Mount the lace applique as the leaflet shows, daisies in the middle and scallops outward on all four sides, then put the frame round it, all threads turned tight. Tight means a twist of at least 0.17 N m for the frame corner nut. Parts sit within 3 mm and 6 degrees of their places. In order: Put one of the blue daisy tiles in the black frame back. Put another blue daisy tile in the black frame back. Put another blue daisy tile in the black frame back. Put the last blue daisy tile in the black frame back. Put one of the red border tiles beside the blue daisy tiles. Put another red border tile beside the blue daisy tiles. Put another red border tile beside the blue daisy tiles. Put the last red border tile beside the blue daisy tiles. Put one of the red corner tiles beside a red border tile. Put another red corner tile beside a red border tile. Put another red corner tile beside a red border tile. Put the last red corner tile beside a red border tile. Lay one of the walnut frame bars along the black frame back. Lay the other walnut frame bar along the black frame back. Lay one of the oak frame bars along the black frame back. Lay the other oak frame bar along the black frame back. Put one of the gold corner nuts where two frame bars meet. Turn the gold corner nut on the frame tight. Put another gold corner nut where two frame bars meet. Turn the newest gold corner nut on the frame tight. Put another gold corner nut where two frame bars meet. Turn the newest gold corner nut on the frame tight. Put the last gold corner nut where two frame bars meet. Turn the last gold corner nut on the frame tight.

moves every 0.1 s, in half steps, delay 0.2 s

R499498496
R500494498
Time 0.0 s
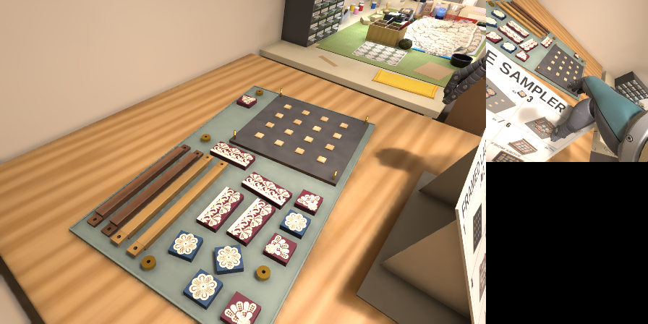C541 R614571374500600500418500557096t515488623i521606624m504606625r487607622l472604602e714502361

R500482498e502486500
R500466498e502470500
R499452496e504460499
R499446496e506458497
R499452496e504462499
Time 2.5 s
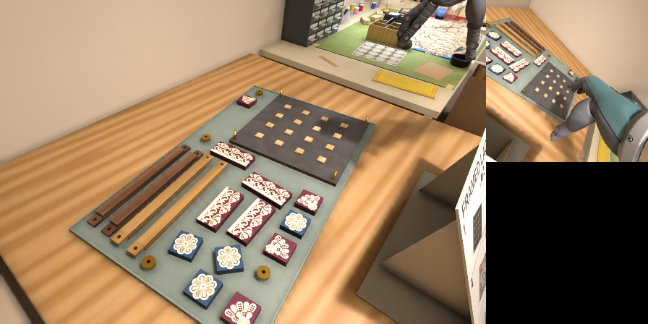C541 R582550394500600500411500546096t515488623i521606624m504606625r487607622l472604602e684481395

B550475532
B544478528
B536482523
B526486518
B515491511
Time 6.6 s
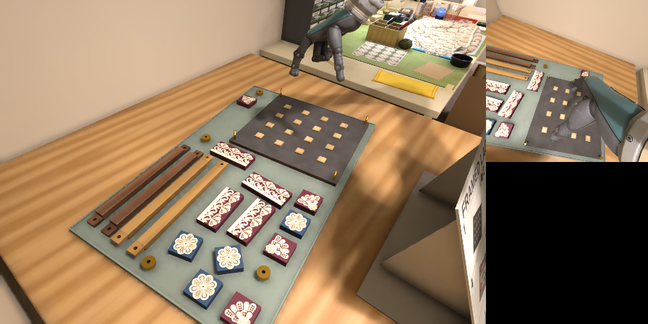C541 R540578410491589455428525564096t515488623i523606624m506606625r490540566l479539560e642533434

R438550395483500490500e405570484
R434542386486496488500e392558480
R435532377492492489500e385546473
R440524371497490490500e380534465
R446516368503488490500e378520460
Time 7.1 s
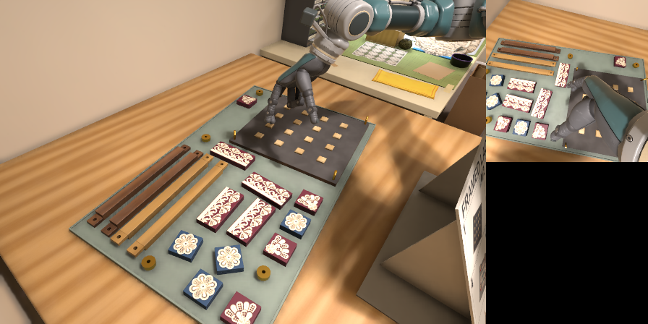C541 R525591386498581441431542559096t515488623i523606624m506606625r490540566l479539560e621549430

R451508371509486491500e377506452
R457502377513486494500e380494445
R464498382518486498500e387484442
R471494391522486499500e393472440
R477490402527486503500e401462437
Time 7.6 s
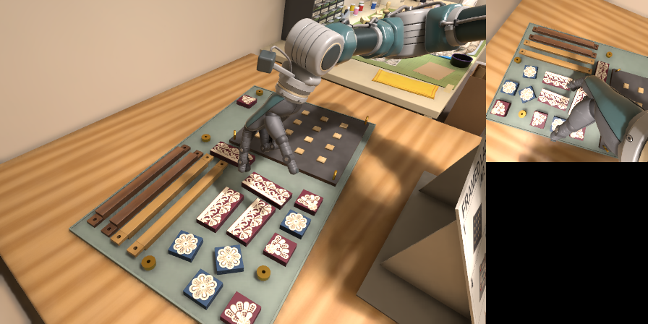C541 R511595352512583445429546553096t515488623i523606624m506606625r490540566l479539560e588554418

R480490414529488504500e411458435
R482490424529490506500e423458436
R485488433527492508500e433454436
R486488443528492510500e443456439
R490486453526492513500e452456442
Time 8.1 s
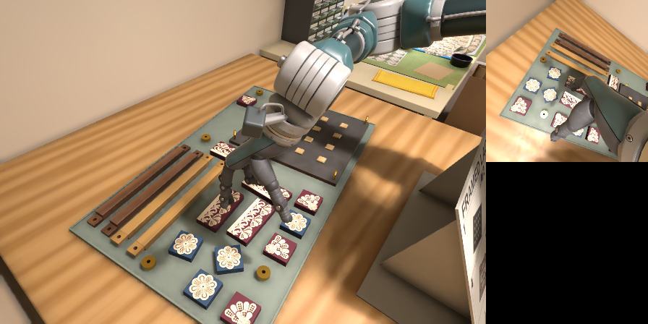C541 R505594328516593468422531554096t515488623i523606624m506606625r490540566l479539560e562544401

R491486461524494513500e461460447
R492488467520496512500e470464456
R490490473518496512500e474468457
R493490481515498510500e481474466
R496492486511498507500e486480474
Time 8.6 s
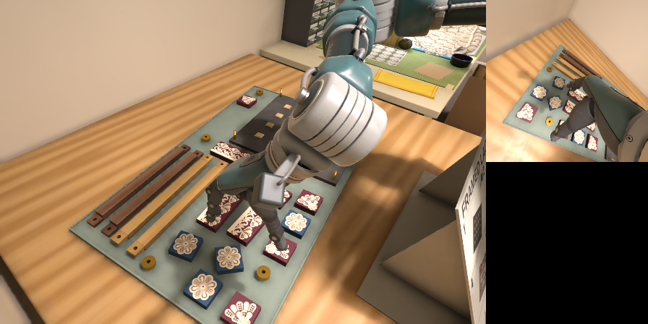C541 R501591317505600492416509554096t515488623i523606624m506606625r490540566l479539560e549531384

R499494490507498505500
R499496494
hold
hold
hold
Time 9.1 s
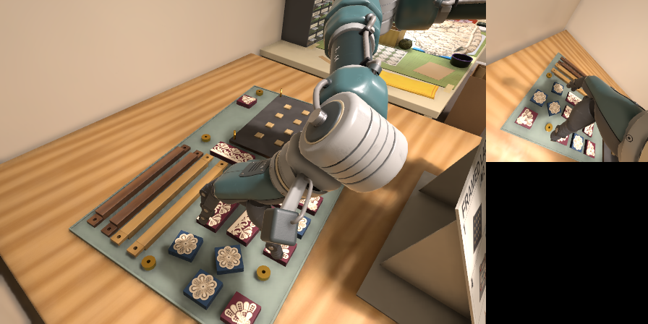C541 R500589314500600500415500553096t515488623i523606624m506606625r490540566l479539560e547528380

hold
hold
R504500497
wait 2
R485498492t500502500i500495501m500498500
R464500487t500507501i500490501m500493500
R447510483t500512501i500486501m500488500
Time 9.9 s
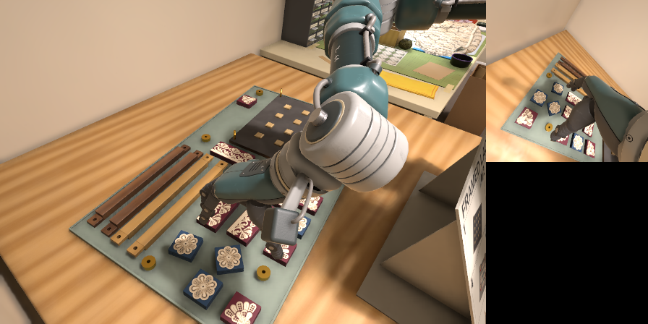C541 R500589314500600499415500553096t515488623i523606624m506606625r490540566l479539560e547528380

R443524481t500514501i501488500m500488500e493526463
R456552486t500511500i501489500m500488500e504566467
R475578491502500502500t500510500i500490500m500488500e517596474
R489586495t500505500i500496500m500489500e523600477
R496578499t500505500i500497500m500495500e526584480
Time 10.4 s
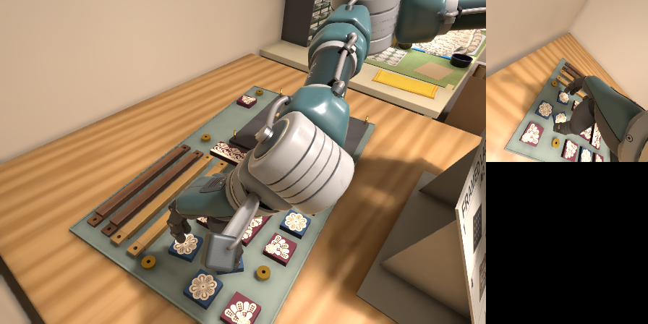C541 R487597310501600500415501553067t515505624i524585626m506589625r490540566l479539560e547540371

R500562498t500504500i500498500m500497500e520556487
R502546498t500499500i500499500m500499500
R502530500t500505500i500497500m500496500l500500499
R502514500t500502500i500499500m500499500l500499500
R502506500t500505500i500497500m500498500l500499500
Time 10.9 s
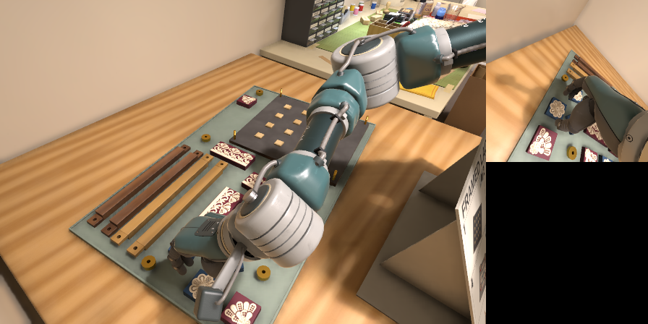C541 R485614310500600501415500553055t515511624i524581626m506581625r490540566l479539560e551554367

Rt499500500i500501500m500502500
Rt500499500
Rt500499500l500501500
hold
hold
hold
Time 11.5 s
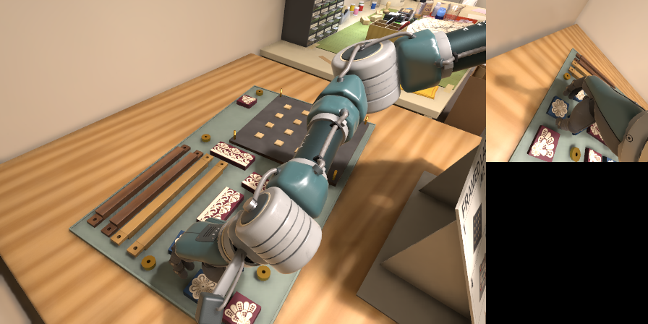C541 R485616310500600500415500553052t515513624i524580626m506581625r490540566l478539559e551554367

hold
R500512500
R500524500
R500526498
R500522498e509520493
R502516500e511522494
R504510499e509518495
